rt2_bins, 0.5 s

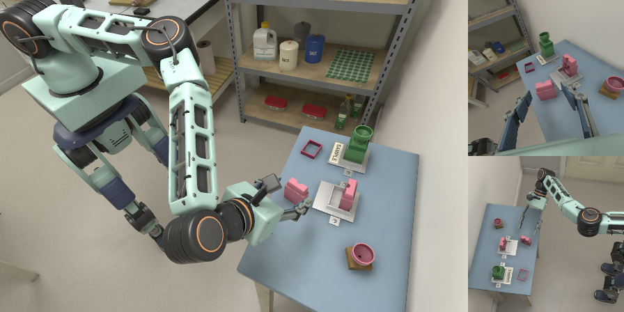R 653 106 104, 8 79 -61, 99 -10 1, 73. Base. Camera 776 -150 594, -46 43 -78, 77 63 -12

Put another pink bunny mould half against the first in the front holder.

0 125 124 122 128 128 130 120 128 128 128
